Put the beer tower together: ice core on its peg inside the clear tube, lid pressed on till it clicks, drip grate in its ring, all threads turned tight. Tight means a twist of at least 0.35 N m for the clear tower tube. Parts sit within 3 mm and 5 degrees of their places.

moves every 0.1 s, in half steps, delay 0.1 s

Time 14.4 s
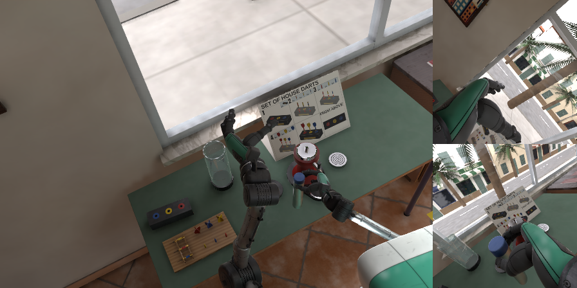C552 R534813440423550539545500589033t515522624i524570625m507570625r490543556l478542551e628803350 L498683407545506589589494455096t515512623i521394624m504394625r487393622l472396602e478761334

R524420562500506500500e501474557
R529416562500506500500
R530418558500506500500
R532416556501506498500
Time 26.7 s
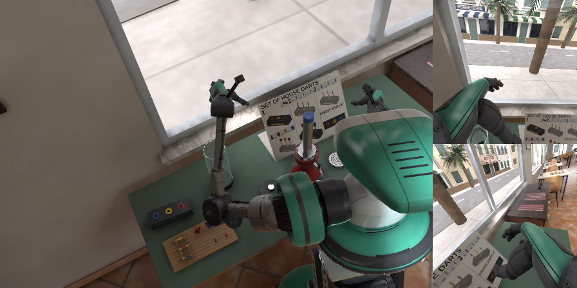C552 R604800520456564563582500557063t515508624i524585626m507586625r490540566l478539559e654798412 L478749491542577548564512424096t515519619i521388620m504387622r487386617l472389598e462778391

L438586496478508527500
L440586496478508525500
L442588496478508525500
L444588496478508525500
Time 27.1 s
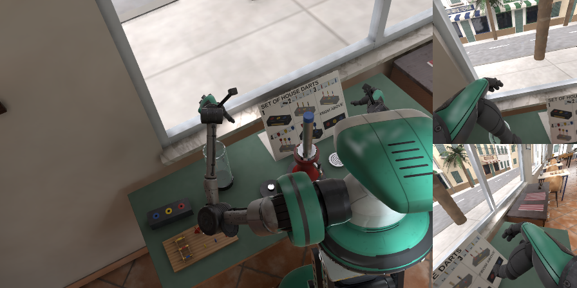C552 R604800520456564563582500557063t515508624i524585626m507586625r490540566l478539559e654798412 L464768489529590532556511418096t515519619i521388620m504387622r487386617l472389598e458777384

L446590496478508525500
L448592497478510523500
L452596497478510523500
L462596498478508523500
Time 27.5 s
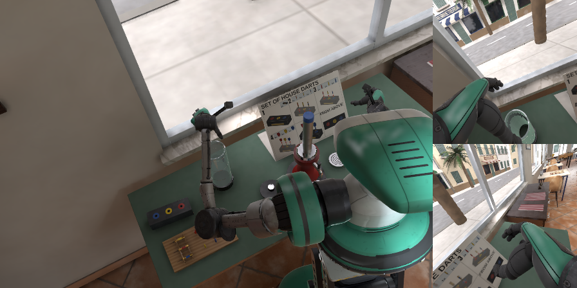C552 R604800520456564563582500557063t515508624i524585626m507586625r490540566l478539559e654798412 L452788488514598515549507413096t515519619i521388620m504387622r487386617l472389598e457776380

L472594498479508521500
L482580501483508517500
L490558501487506513500
L498536502491502509500
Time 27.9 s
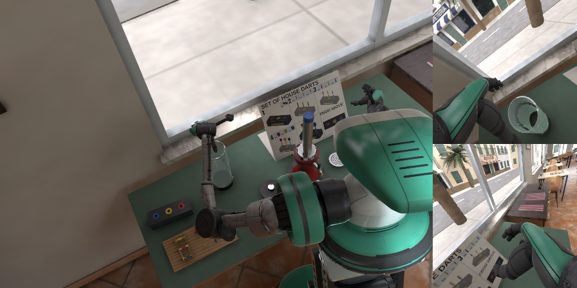C552 R604800520456564563582500557063t515508624i524585626m507586625r490540566l478539559e654798412 L447805488502600502543501410096t515519619i521388620m504387622r487386617l472389598e458777381

L500518500
L500506498500500502500
L500502498
hold
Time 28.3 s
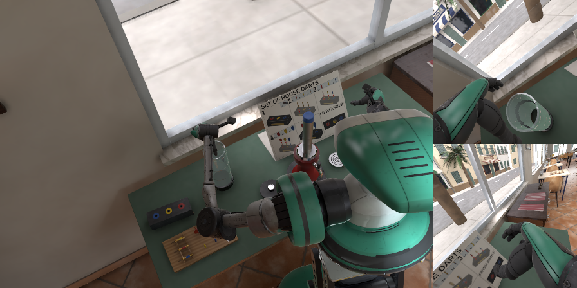C552 R604800520456564563582500557063t515508624i524585626m507586625r490540566l478539559e654798412 L447808487500600500543500410096t515519619i521388620m504387622r487386617l472389598e458777382

hold
L508516501t500499500i500501500m500501500r500501501l500501501
L516534501t500494502i500503501m500503500
L516546501t500499500i500501500m500501500
L512550501t500493503i500503502m500502501
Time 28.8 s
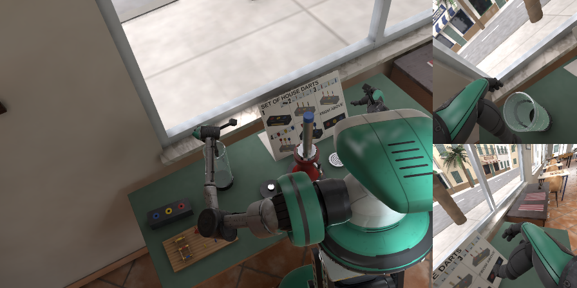C552 R604800520456564563582500557063t515508624i524585626m507586625r490540566l478539559e654798412 L449813488500600500543500410096t515516620i521389621m504388622r487387618l472390598e460780381

L506546500t500487503i500507502m500504501
L502540500t500480504i500510503m500506501
L500534500t500508498i500496499m500498500
L500528500t500514497i500492498
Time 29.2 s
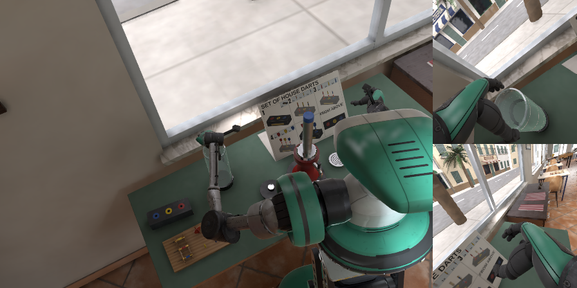C552 R604800520456564563582500557063t515508624i524585626m507586625r490540566l478539559e654798412 L451822488500600500543500410096t515505623i521396623m504393623r487387618l472390598e462782380

L500516500500502500500t500516495i500493497
L500506500t500505498i500498499
L500500500500500500500
Lt500495502i500502501m500503501r500503502l500507504
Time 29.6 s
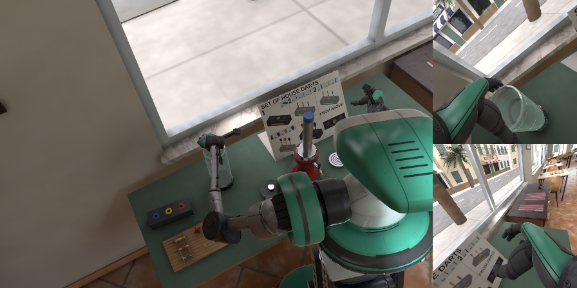C552 R604800520456564563582500557063t515508624i524585626m507586625r490540566l478539559e654798412 L451825488500600500542500409096t515520619i521388621m504388622r487387618l472390598e462783380

Lt500494503i500506503m500505503r500505503l500508505
Lm500505503r500506503
Lt500496502i500504502m500505501r500506502l500501501
Lt500497502i500504502m500506501r500506501
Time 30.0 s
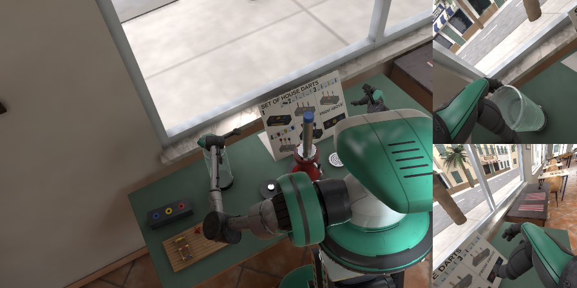C552 R604800520456564563582500557063t515508624i524585626m507586625r490540566l478539559e654798412 L451825488500600500542500409096t515514622i521393623m504393625r488392621l472398603e462783380

Lt500497501i500499500m500505500r500505500l500501500
Lt501500500m500505500r500504500l500502501
Lm500504500r500504500
Lm500505500r500505500l500499500
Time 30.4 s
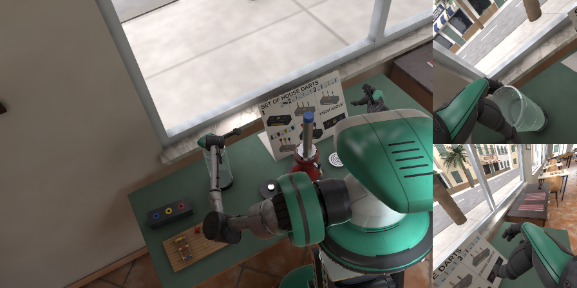C552 R604800520456564563582500557063t515508624i524585626m507586625r490540566l478539559e654798412 L451825488500600500542500409096t515516621i521391623m504399625r488399622l472398604e462783380

Lt500487504i500507502m500502500r500502500l500502501
L500498500l500503502
L500480500t500487504
L498462502i500503501m500503500l500502501
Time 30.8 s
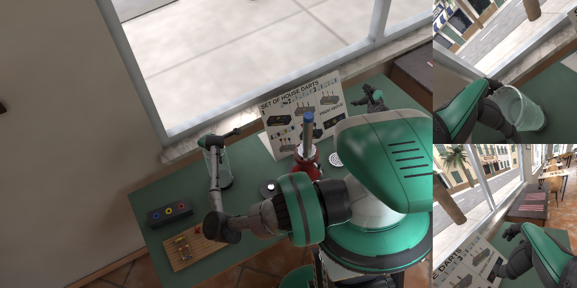C552 R604800520456564563582500557063t515508624i524585626m507586625r490540566l478539559e654798412 L451824487500600499542499409096t515511623i521395624m504398625r488402622l472401605e462782380

L498444502i499503502m500506501r500501500
L500436500t499492502i499505502m500508500r500503500l500502501
L502450498t500492501m500504500l500502501
L500464500t500493501i500505501
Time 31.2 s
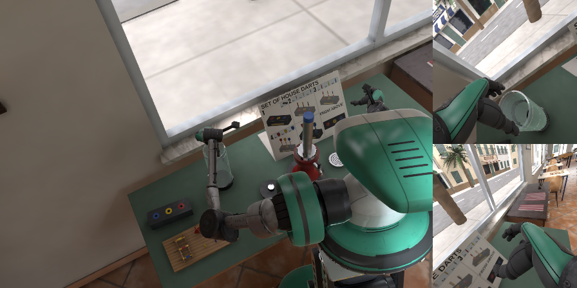C552 R604800520456564563582500557063t515508624i524585626m507586625r490540566l478539559e654798412 L450812488500600500542500409082t515500626i521400626m504406625r488404622l472403606e460779381

L500482500t500505498i500499499m500503500r500503500
Lt500504498i501501499m500505500r500505500l500503501
Li500502499m500505500
L500500500t500498500i500504500m500505500r500505500
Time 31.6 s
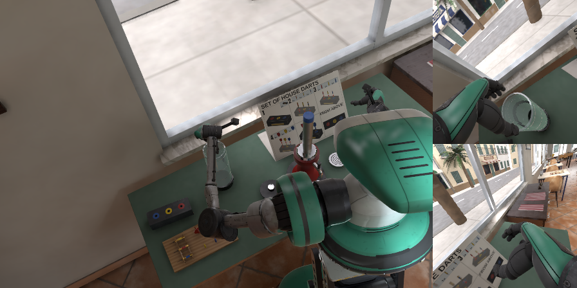C552 R604800520456564563582500557063t515508624i524585626m507586625r490540566l478539559e654798412 L450810488500600500542500409080t515501624i521403626m504410625r488409622l472406607e459779382

Lt500496500i500504500m500505500r500505500l500505502
Lt500495500i500504500m500505500r500505500l500510502
Li500504500m500505500r500505500
Lt500496500i500504500m500505500r500505500
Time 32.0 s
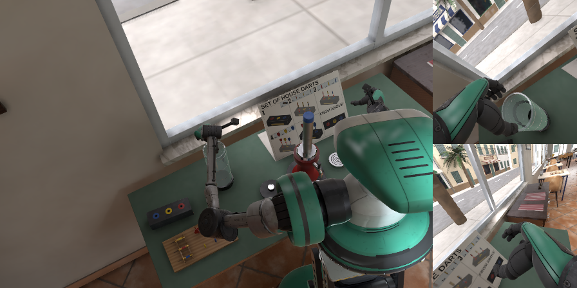C552 R604800520456564563582500557063t515508624i524585626m507586625r490540566l478539559e654798412 L450810488500600500542500409069t515496625i521408626m504416625r488415622l472416610e459779382

Lt500496500i500504500m500505500r500505500l500504500
Lt500496500i500504500m500505500r500505500l500504500
Lt500496500i500504500m500505500r500505500l500504500
Lt500496500i500504500m500505500r500505500l500504500
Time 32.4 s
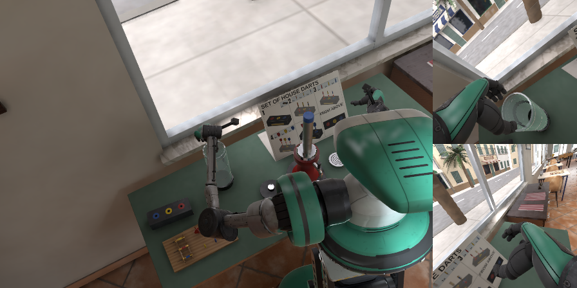C552 R604800520456564563582500557063t515508624i524585626m507586625r490540566l478539559e654798412 L450810488500600500542500409059t515492625i521413626m504422625r488421622l472420609e459779382

Lt500496500i500504500m500505500r500505500l500504500
Lt500496500i500505500m500505500r500505500l500504500
Lt500495500i500505500m500505500r500505500l500504500
Lt500495500i500505500m500505500r500505500l500504500
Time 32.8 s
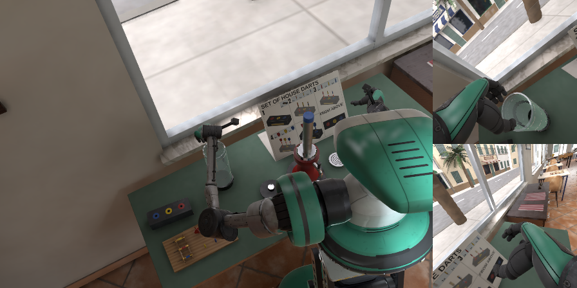C552 R604800520456564563582500557063t515508624i524585626m507586625r490540566l478539559e654798412 L450810488500600500542500409048t515487625i521419626m504429625r488427622l472425609e459779382

Lt500495500i500505500m500505500r500505500l500504500
Lt500495500i500505500m500505500r500505500l500505500
Lt500495500i500505500m500505500r500505500l500505500
Lt500495500i500506500m500505500r500505500l500506500
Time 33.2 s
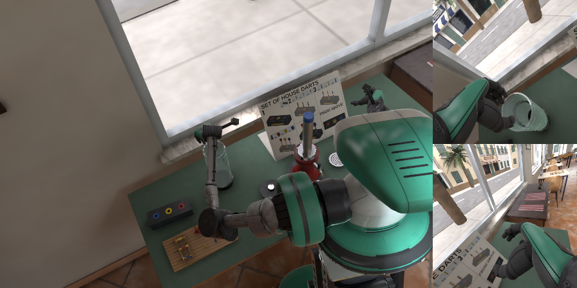C552 R604800520456564563582500557063t515508624i524585626m507586625r490540566l478539559e654798412 L450810488500600500542500409036t515481625i521425626m504435625r488434622l472431610e459779382

Lt500494500i500505500m500505500r500505500l500506500
Lt500494500i500506500m500505500r500505500l501506500
Lt500494500i500506500m500505500r500505500l501506500
Lt500494500i500506500m500505500r500505500l500506500
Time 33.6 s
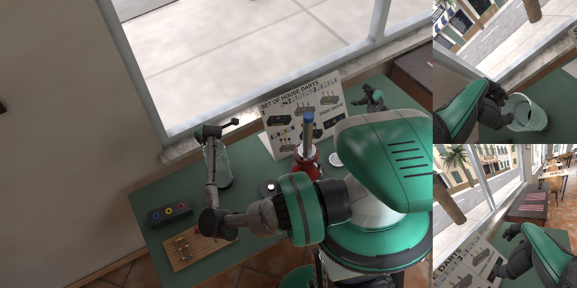C552 R604800520456564563582500557063t515508624i524585626m507586625r490540566l478539559e654798412 L450810488500600500542500409022t515474625i521433626m504441625r488440622l473439610e459779382

Lt500494500i500506500m500505500r500505500l500506500
Lt500494500i500506500m500505500r500505500l500506500
Lt500494500i500506500m500505500r500505500
Lt500494500i500506500r500505500
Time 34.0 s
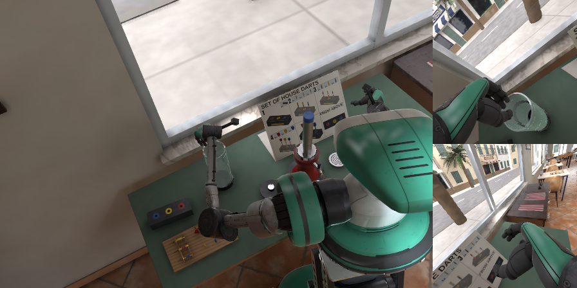C552 R604800520456564563582500557063t515508624i524585626m507586625r490540566l478539559e654798412 L450810488500600500542500409008t515467625i521440626m504447626r488446622l472446610e459779382

Lt500494500i500506500
Lt500501500i500498500m500491500r500492500l498491500
Lt500509500i500491500m500486500r500488500l500484500
Lt500515500i500485500m500485500r500484500l500482500
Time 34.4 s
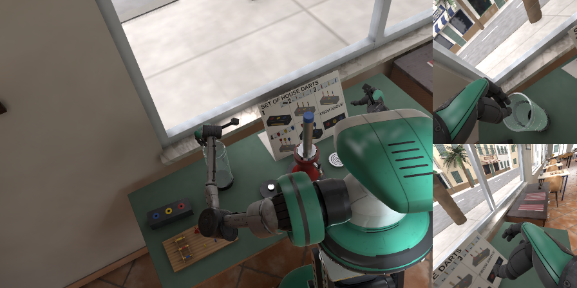C552 R604800520456564563582500557063t515508624i524585626m507586625r490540566l478539559e654798412 L450810488500600500542500409010t515466625i521440626m504441625r488442622l471439610e459779382

Lt500517500i500483500m500482500r500485500l500486500
Lt500518500i500482500m500483500r500483500l500486500
Lt500518500i500482500m500481500r500480500l500482499
Lt500518500i500483500m500481500r500483500l501482498
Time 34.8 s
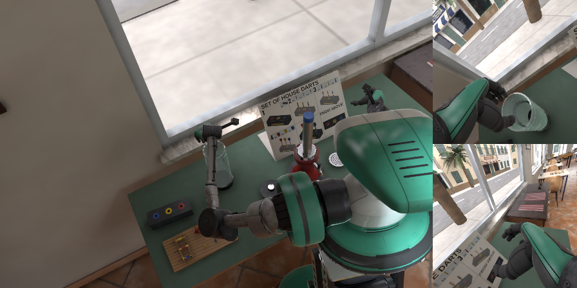C552 R604800520456564563582500557063t515508624i524585626m507586625r490540566l478539559e654798412 L450810488500600500542500409054t515487625i521418626m504419626r488420622l472417610e459779382

Lt500518499i500483499m500481499r500481499l501484496
Lt500518498i500486499m500482499r500484499l501487494
Lt500517496i500483496m500483498r500480497l500489494
Lt500516494i500484494m500484495r500482495l500487492
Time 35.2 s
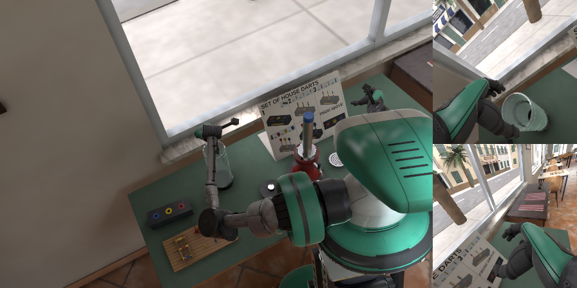C552 R604800520456564563582500557063t515508624i524585626m507586625r490540566l478539559e654798412 L450810488500600500542500409096t515510623i521397625m504395625r488397621l473398603e459779382

Ll499490493
hold
hold
Ll500499499
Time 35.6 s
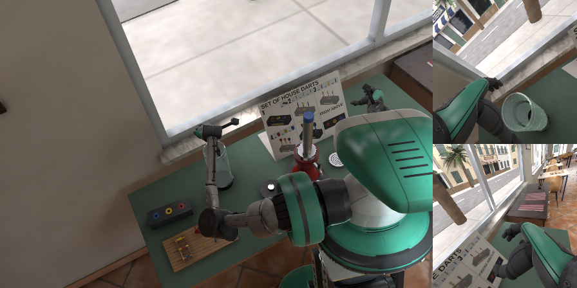C552 R604800520456564563582500557063t515508624i524585626m507586625r490540566l478539559e654798412 L450810488500600500542500409096t515520619i521386619m504385620r488385617l472388597e459779382

hold
hold
L500522500t500498501i500503501m500503502r500502502l500502502
L500544502t500493503i500505502m500502501
L502554502t500498501i500502501r500502501
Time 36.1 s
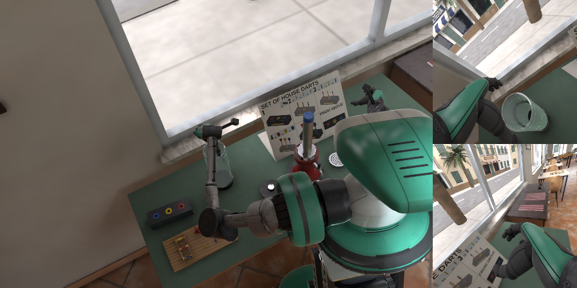C552 R604800520456564563582500557063t515508624i524585626m507586625r490540566l478539559e654798412 L450813488500600500542500409096t515519619i521387620m504386621r488385618l472389597e460780381

L500550500t500494502i500503501m500501500
L500542500t500486503i500507502m500504501
L500534500t500499500i501500500m500501500
L500520500t500496501i500502501m500502501
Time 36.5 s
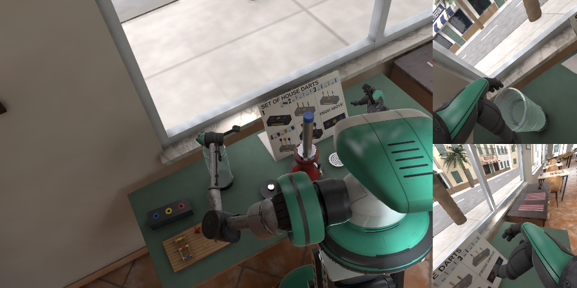C552 R604800520456564563582500557063t515508624i524585626m507586625r490540566l478539559e654798412 L451823488500600500542500409096t515509622i521393622m504389622r488387618l472390598e462783381

Lt500510497i500495498m500498500
Lt500508498i500497499
Lt500504500i500498500m500501501r500503502l500502502
Lt500497502i500502502m500504503r500505503l500504503
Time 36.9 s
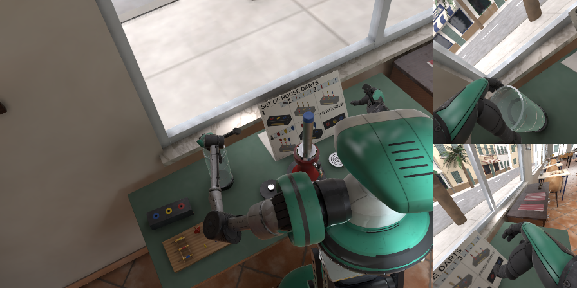C552 R604800520456564563582500557063t515508624i524585626m507586625r490540566l478539559e654798412 L451825488500600500542500409096t515517620i521389621m504388622r488387618l472390598e462783381

Lt500495503i500504503m500505503r500505503l500505503
Lt500495502i500506503m500505502r500505502l500506504
Lt500495502i500506503m500506501r500506501
Lt501500500i500501500m500505500r500505500l500502501
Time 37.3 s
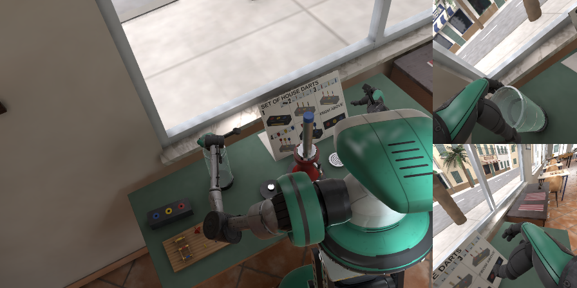C552 R604800520456564563582500557063t515508624i524585626m507586625r490540566l478539559e654798412 L451825488500600500542500409096t515513623i521393624m504394625r488393622l472396603e462783381

Lt500501500m500505500r500505500l500502501
Lm500505500r500505500l500504502
Li500498499m500505500r500505500l500505502
Lm500505500r500505500l500505502
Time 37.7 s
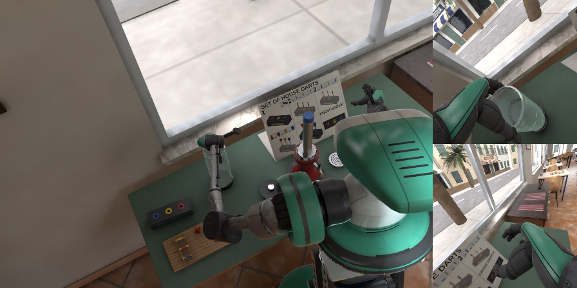C552 R604800520456564563582500557063t515508624i524585626m507586625r490540566l478539559e654798412 L451824488500600500542500409096t515515622i521393623m504400625r488401622l472403606e462783381

Lt500489503i500503501m500502500r499500500l500497499
Lt500469506i499513504m500507501r500498500
Lt501451503i499523505m500513500
Lt502449500i499524504m500518500
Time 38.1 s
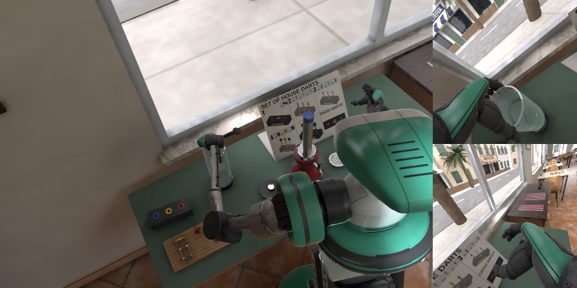C552 R604800520456564563582500557063t515508624i524585626m507586625r490540566l478539559e654798412 L451824488500600500542500409096t515509624i521395624m504400625r488402622l473403606e462783381

L498500500t502450500i499527505m500522499r500501500l500499500
L498482502t501453499i499528505r500502500
L500462502i499529505m501523499
L500442502
